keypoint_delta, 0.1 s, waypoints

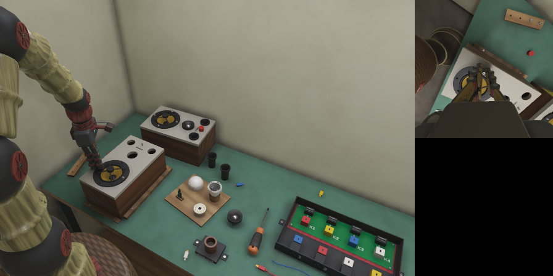R -401 799 794, 0 100 0, -6 0 100, 7. Base. Camera 954, 0 65 76, 100 0 0

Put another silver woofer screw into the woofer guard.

R502501504485500511514499488 B500500500
